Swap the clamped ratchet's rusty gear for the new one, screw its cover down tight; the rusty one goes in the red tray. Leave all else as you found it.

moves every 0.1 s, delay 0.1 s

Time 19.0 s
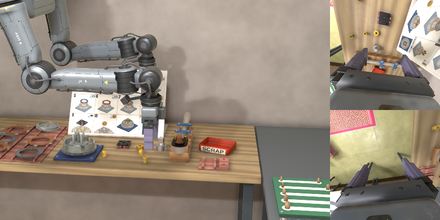C518 R490657655500600500512500599094e400603665 L484648761500600500512500599094e399607788

hold
R500497500 L500497500
R500490500e500491500 L500490500e500491500
R500483500e500482500 L500483500e500482500
R501480500e500478500 L501480500e500478500
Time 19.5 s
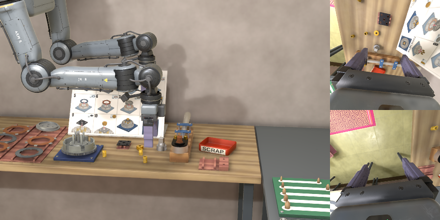C518 R490653655500600500512500599094e400602665 L484644761500600500512500599094e399605788

R500483500e500480500 L500483500e500480500
R500488500e500486500 L500488500e500486500
hold
hold
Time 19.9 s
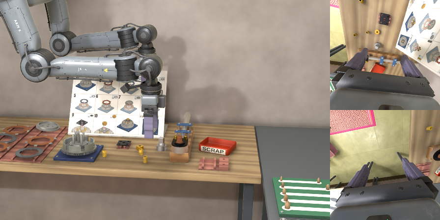C518 R490647655500600500512500599094e400593665 L484638761500600500512500599094e399597788

hold
hold
hold
B501499500
B507496500
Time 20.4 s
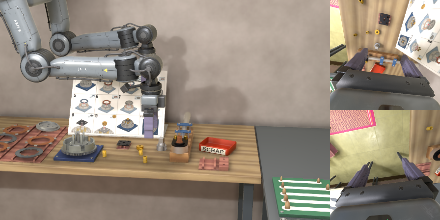C518 R490647655500600500512500599094e400593665 L484638761500600500512500599094e399597788

R500500500 B517492500
B528487501
B537483501
B544479501
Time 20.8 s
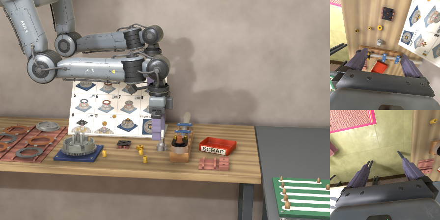C518 R499647650500600500512500599094e407593661 L492638756500600500512500599094e405597784

B550476501
B554474501
B557473501
B558473501
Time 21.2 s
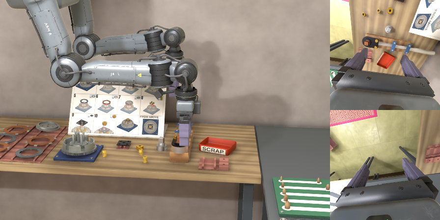C518 R524647635500600500512500599094e434593645 L517638741500600500512500599094e431597767

B557473501
B554474501
B550476501
B544479500
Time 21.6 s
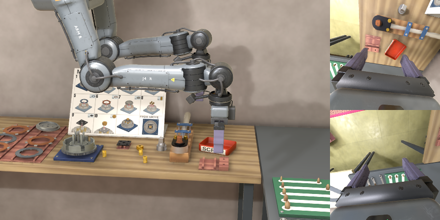C518 R545647622500600500511500599094e452593634 L538638728500600500511500599094e449597756

B537482500
B529486501
B520491501
B509496500
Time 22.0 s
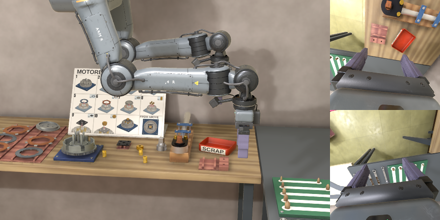C518 R560647613500600500511500599094e470593622 L553638718500600500511500599094e467597745

hold
hold
hold
hold
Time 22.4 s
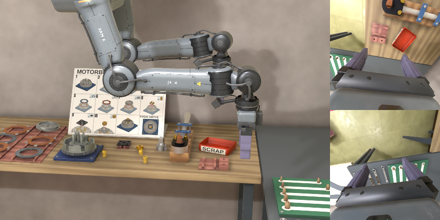C518 R560647613500600500511500599094e470593622 L553638719500600500511500599094e467597744

hold
L499501500500500500460
L496504502500500500460
L493508504500502500460
L488513506500512500500
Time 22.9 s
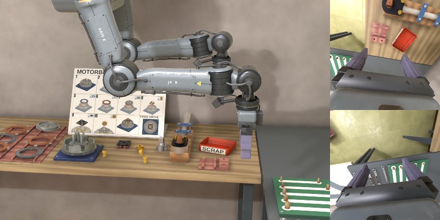C518 R560647613500600500511500599094e470593622 L552639719500600500512500599090e465597745

L484517507500524500460
L480520508500538500460
L479522509500550500473
L479523510500555500500
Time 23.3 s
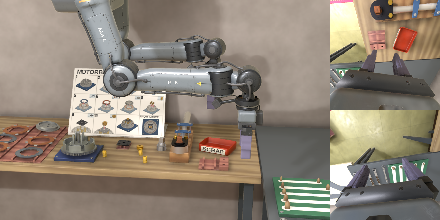C518 R560647613500600500511500599094e470593622 L546646722500600500546500589039e458597745

L478524510500555500500
L478523509500555500500
L480522509500555500500
L482520509500555500500
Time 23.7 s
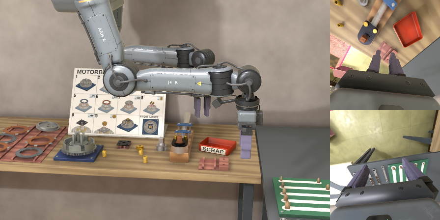C518 R560647613500600500511500599094e470593622 L536656726500600500597500524027e450597747

L483518509500555500500
L484517507500555501500
L486515506500555501500
L489513505500555500500
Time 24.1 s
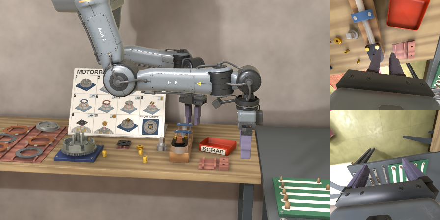C518 R560647613500600500511500599094e470593622 L528665729500600500581500442027e448596755

L490512505500554500500
L493511503499554500500
L496510502499555501500e528489538
L497508501500555500500e529488532
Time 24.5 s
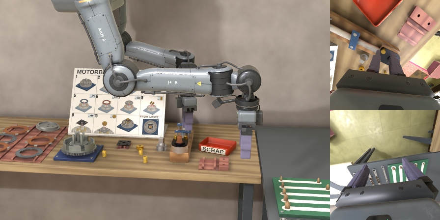C518 R560647613500600500511500599094e470593622 L523671731500600500509500400027e457593773

L498507500499554500500e529486528
L499506501499554501500e529486523
L500504500500555500500e528486518
L500503499500555500500e525487515
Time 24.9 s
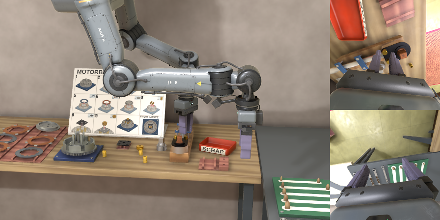C518 R560647613500600500511500599094e470593622 L522674732500600500431500428027e469587785

L500503500499555500500
L501502500499555500500
L501501500500553500500
L500500498500541500500e535480508
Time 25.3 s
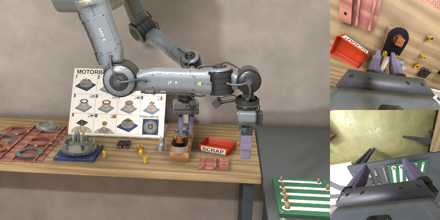C518 R560647613500600500511500599094e470593622 L522675732500600500400500505027e481581792

L500500498500527500500e546472507
L501500500500521500500e550468502
L499500500500521501500e550466496
L498500501500521501500e549465489
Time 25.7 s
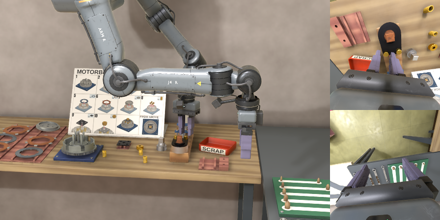C518 R560647613500600500511500599094e470593622 L523675731501600500417501556027e505566794

L498500501500520501500e548464482
L498501501500521501500e547464474
L499501502500519500500e540467471
L500500503501511500500
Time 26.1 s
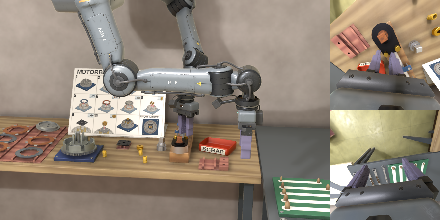C518 R560647613500600500511500599094e470593622 L522675731500600500436500577027e521554787

hold
hold
hold
hold
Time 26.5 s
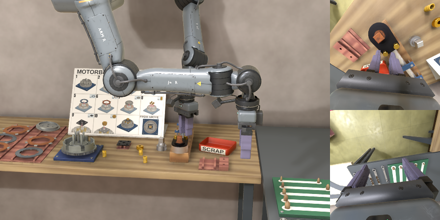C518 R560647613500600500511500599094e470593622 L522675732500600500444500583027e526550782

L499505501e502499496
L499509501e503501493
L499510501e502503493
L499510502e501503495
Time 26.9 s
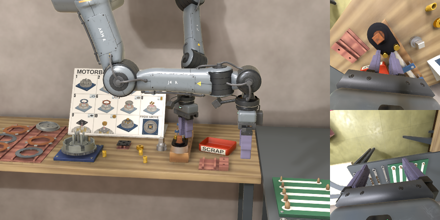C518 R560647613500600500511500599094e470593622 L522678732500600500444500583027e527550781

hold
hold
L500500500
hold
hold
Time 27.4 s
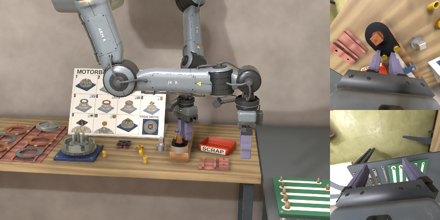C518 R560647613500600500511500599094e470594622 L522680732500600500444500583027e527551779

hold
L500500500500500500473
hold
hold
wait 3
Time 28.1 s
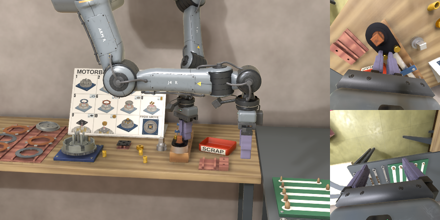C518 R560647613500600500511500599094e470594622 L522680732500600500444500583014e527551779

hold
hold
L499500501500477500500
L499500501500454500500
L499500501500447500500
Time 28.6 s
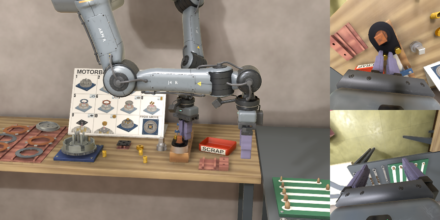C518 R560647612500600500511500599094e470594622 L522680732500600500425500567014e526552780

L499500501500446500500
L499500502500446500500
L499500502500446500500
L499500502500446500500
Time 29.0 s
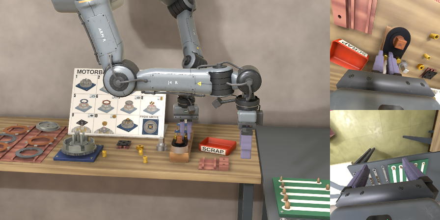C518 R560647612500600500511500599094e470594622 L522680732500600500402500480014e517559788

L498500502500446500500
L498500502500445500500
L498500502500446500500
L498500501500446500500
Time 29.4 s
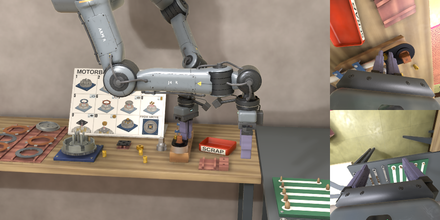C518 R560647612500600500511500599094e470594622 L522680732500600500440500420014e511563791

L497500501500446501500
L497500501500446501500
L497500501500446501500e486509503
L497500500500445501500
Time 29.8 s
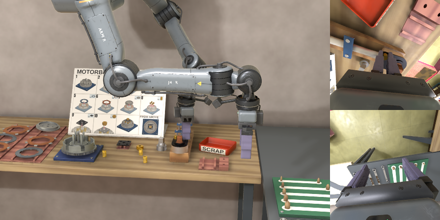C518 R560647613500600500511500599094e470594622 L522680732500600500518500402014e504568793

L497500500500446501500
L498500500500446500500
L498500499500446500500
L498500499499446500500
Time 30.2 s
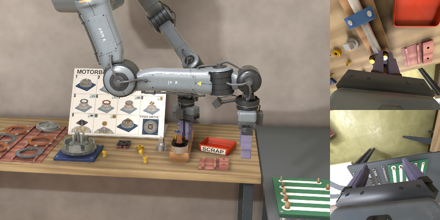C518 R560647613500600500511500599094e470593622 L522680732500600501590500457014e495573794

L498500499499446500500
L499500499500446500500
L499500499500446500500e483510497
L499500499499446500500
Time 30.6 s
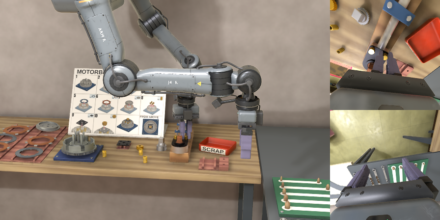C518 R560647613500600500511500599094e470593622 L522680732500600500593500537014e487578793

L500500499499446500500
L500500499500446500500
L500500500500446500500
L501500500500446500500
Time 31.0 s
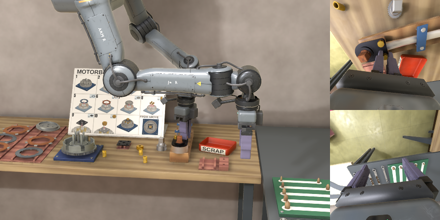C518 R560647613500600500511500599094e470593622 L522680732500600500544500590014e480582791

L501500500500446500500
L501500500500447500500e476511487
L501500501500447500500
L501500501500446500500
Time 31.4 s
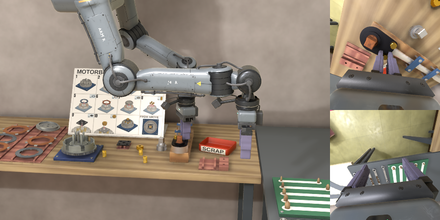C518 R560647612500600500511500599094e470593622 L522680732500600500464500593014e469588785

L501500501500446500500
L501500502500447500500e472509478
L501500502500447500500
L501500502500447500500e470507472
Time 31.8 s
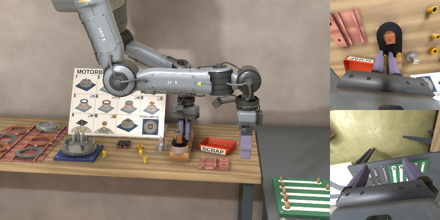C518 R560647612500600500511500599094e470593622 L522680732500600500403500526014e453593772

L501500502501447500500e467505465
L500500502501446500500e469503463
L500500502500446500500e476502464
L500500502500447500500e483501463
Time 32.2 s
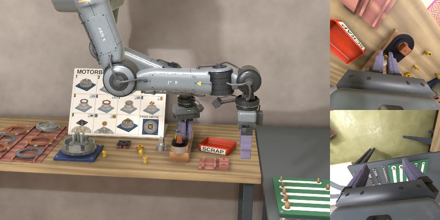C518 R560647612500600500511500599094e470593622 L522680732500600500411500455014e443595760

L499500502500447500500e490500462
L499500502500447500500e497499461
L499500502500451500500e502499462
L498500502500470501500
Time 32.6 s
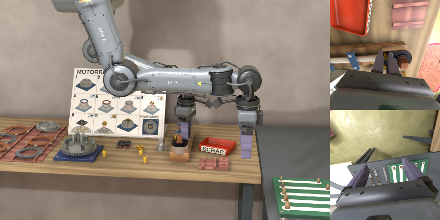C518 R561647612500600500511500599094e470593622 L522680732500600500481500402014e439595740

L498500501500490501500
hold
hold
L498500501500501500510
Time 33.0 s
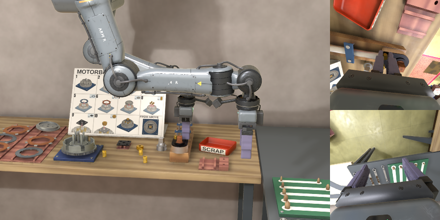C518 R561647612500600500511500599094e470594622 L522680732500600500490500400014e439595738

hold
hold
hold
hold
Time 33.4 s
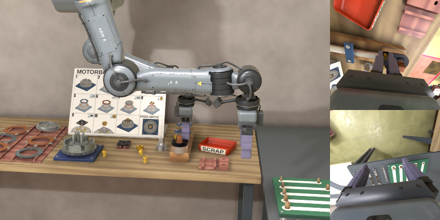C518 R560647613500600500511500599094e470594622 L522680732500600500491500400022e439595737

hold
L503499499500505500500
L501500500500526500500
L501500500500548500500
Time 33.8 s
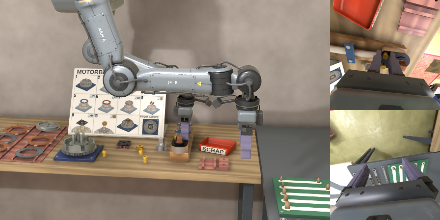C518 R560647613500600500511500599094e470594622 L522680732500600500473500404024e439595740

L500500500500556500500
L501500500500558500500
L500500499499558500500e502499523
L500499500499557500500
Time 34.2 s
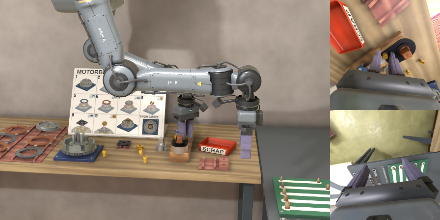C518 R560647613500600500511500599094e470593622 L522680732500600501408500460024e439595751

L500499500499557500500
L501500499499557500500
L501500500499557500500
L500500500500558500500e516500522
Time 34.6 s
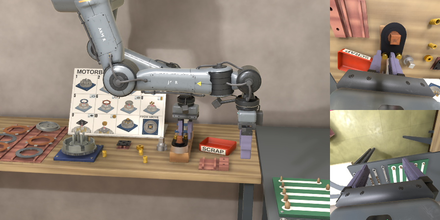C518 R560647613500600500511500599094e470593622 L522680732500600500407500536024e441595758

L500500500500558500500
L501500500500557500500
L500500499500557501500e526496524
L500500500500557501500
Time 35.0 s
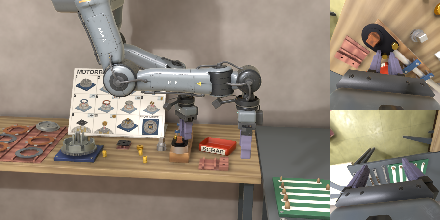C518 R560647613500600500511500599094e470593622 L522680732500600501482499598024e452593772

L501500500499557501500
L500500500499557501500
L500500500500557500500
L500500500500557500500
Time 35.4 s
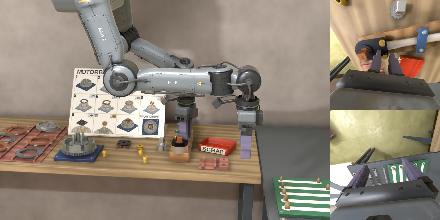C518 R560647613500600500511500599094e470593622 L522680732500600500556500583024e462591780

L500500499500557501500
L500500500500557501500
L500500500499558500500
L500500500499558500500
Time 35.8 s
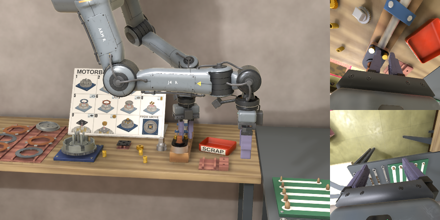C518 R560647613500600500511500599094e470593622 L522680732500600500600500496024e478583790

L500500500500557500500
L500500499500557500500
L500500499500558500500
L500500500500558500500
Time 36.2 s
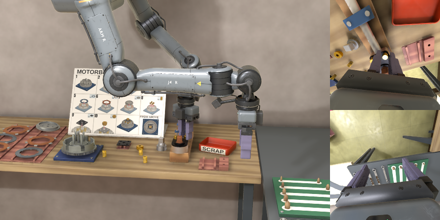C518 R560647613500600500511500599094e470593622 L522680732500600500568500427024e486579793

L500499500500558500500
L500499500500557500500
L500500500500557501500
L500500499500558501500
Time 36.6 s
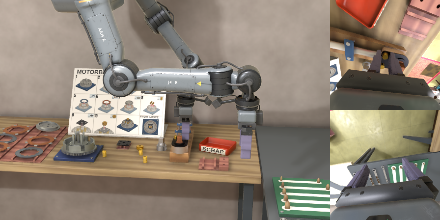C518 R560647613500600500511500599094e470593622 L522680732500600500475500403024e498572794

L501500499499558500500
L500500500499558500500
L500500500500558500500
L500500499500558500500
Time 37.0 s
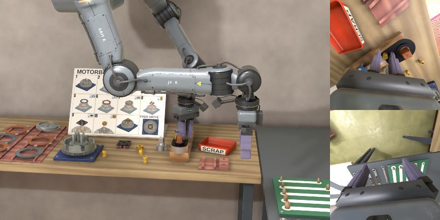C518 R560647613500600500511500599094e470593622 L522680732500600500414500449024e503568793

L500500499500558500500
L500499500500558500500
L500499500500558500500
L500500501500554500500
